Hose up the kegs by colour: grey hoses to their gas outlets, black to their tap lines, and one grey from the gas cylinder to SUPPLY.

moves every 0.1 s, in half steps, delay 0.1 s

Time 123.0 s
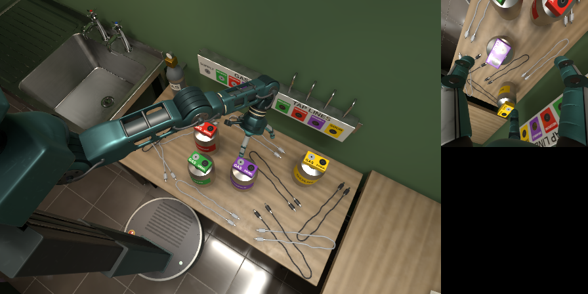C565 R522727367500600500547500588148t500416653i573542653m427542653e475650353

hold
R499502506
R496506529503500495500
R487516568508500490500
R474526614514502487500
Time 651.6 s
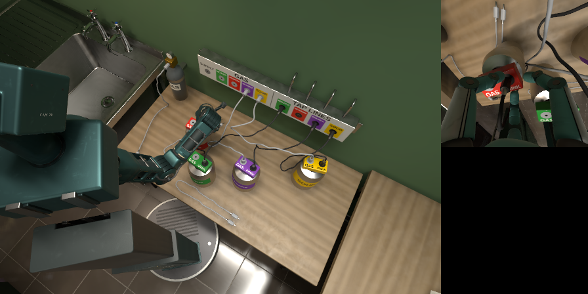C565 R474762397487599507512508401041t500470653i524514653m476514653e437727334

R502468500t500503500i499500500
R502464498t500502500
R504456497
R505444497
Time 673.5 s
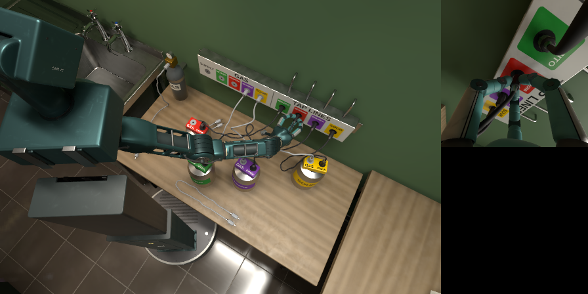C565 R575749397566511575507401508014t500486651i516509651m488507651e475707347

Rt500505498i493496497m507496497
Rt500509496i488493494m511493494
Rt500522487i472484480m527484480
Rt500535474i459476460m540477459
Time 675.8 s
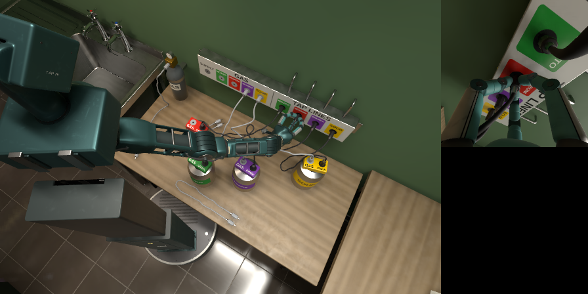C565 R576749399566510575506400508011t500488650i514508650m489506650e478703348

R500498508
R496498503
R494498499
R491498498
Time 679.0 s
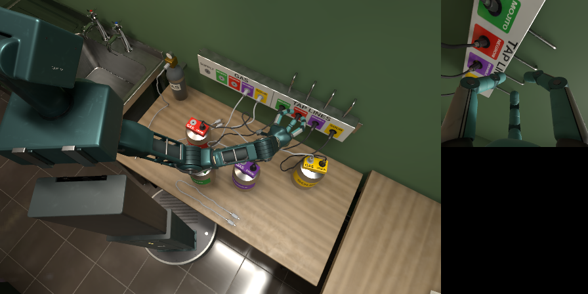C565 R566721384566510575506400507039t500473652i524514652m476514652e465717340

R447454531532536518500t500486500i512507500m488507500
R425444534542544524500t500484500i515508500m485508500
R404442532547548529500t500483500i516509500m484509500
R394450530548550533500t500483500i516509500m484509500
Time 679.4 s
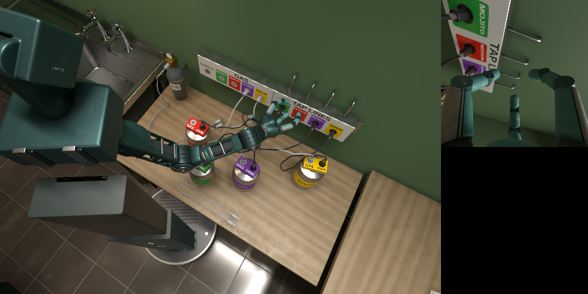C565 R557713389580505559517403485065t500458653i535520652m465520652e455723343

R390464531546552535500t500483500i516509500m484509500
R391478535543554538500
R391490535539556539500
R391496535536558537500
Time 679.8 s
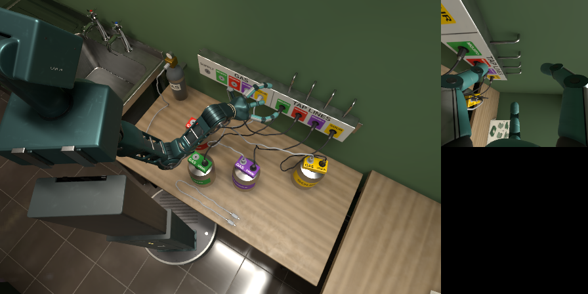C565 R535705394595513529527419448107t500438653i554531653m447531653e441728349

R388500531538560535500
R387504527540562535500
R388512521542558534500
R395522516546552537500
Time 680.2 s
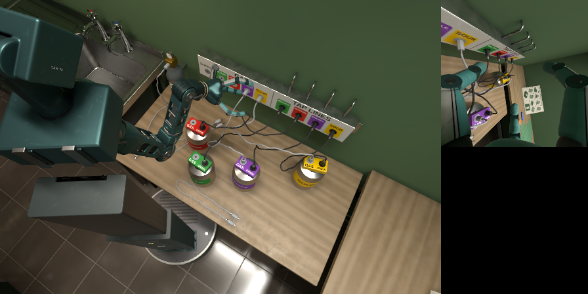C565 R512706399594535495517443420111t500436653i555532652m445532653e434728359

R405536513547546541500
R417546513549540547500
R429552515548532553500
R440556516547526558500
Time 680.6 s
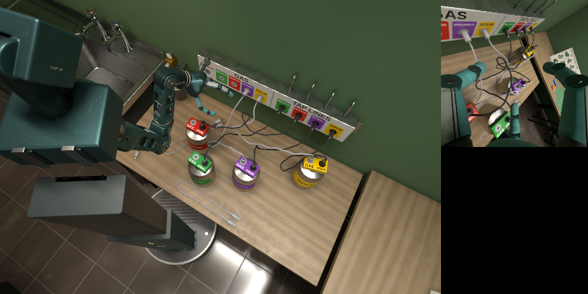C565 R489714402572568483497478402111t500436653i555532652m445532653e430727364

R448556513544520563500
R451552508540514565500
R444548497534514565500
R438550488525518560500
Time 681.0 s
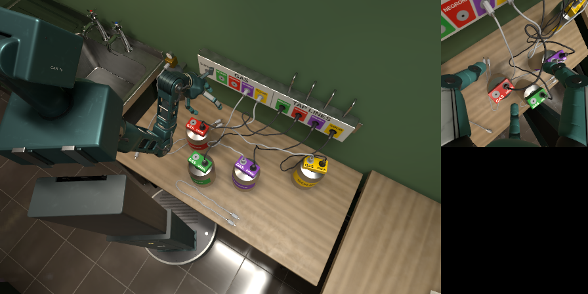C565 R477726405534594500488505401111t500436653i555532652m445532653e433728359

R439554482514522546500
R445558479503522532500
R457554478493518518500
R471544479489514506500
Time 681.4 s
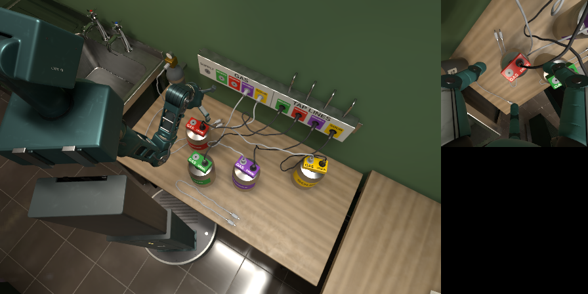C565 R465736402507600505473507404111t500436653i555532652m445532653e428731352

R487530484490510500500
R496516491493506497500
R499506496
R500502498
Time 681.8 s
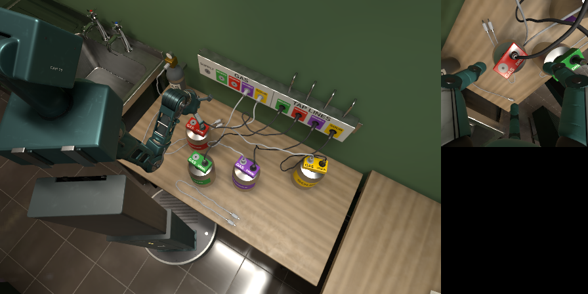C565 R461743399504600499466500406111t500436653i555532652m445532653e423732348

hold
hold
hold
R502518502500500502500
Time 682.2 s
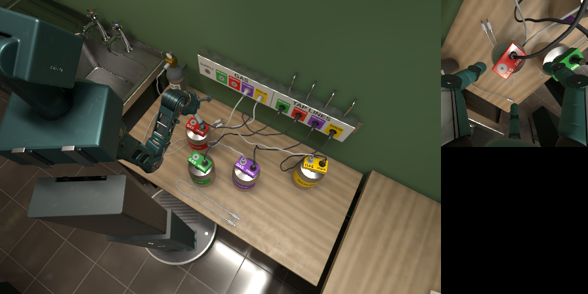C565 R461743398505600498465500406111t500436653i555532652m445532653e422732347

R502538502500502502500
R502552502500504502500
R502554502502504502500
R504554501502504502500
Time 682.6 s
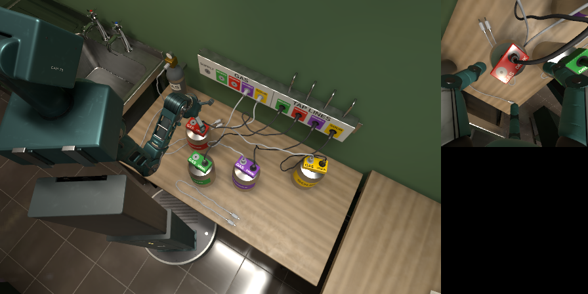C565 R462752399503600499464500407111t500436653i555532652m445532653e418733343

R504554501502504502500
R504556501500504502500
R502556502501504504500
R505550503
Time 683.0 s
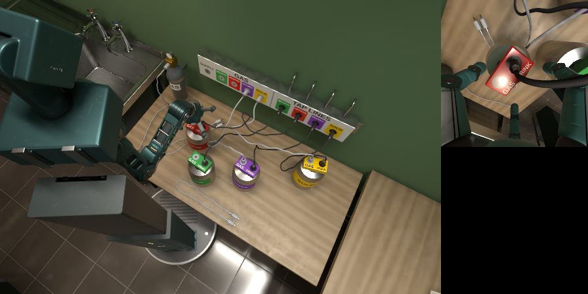C565 R463762399501600499461499408111t500436653i555532652m445532653e416733339

R502540502502502502500
R500524500
R500508500
hold
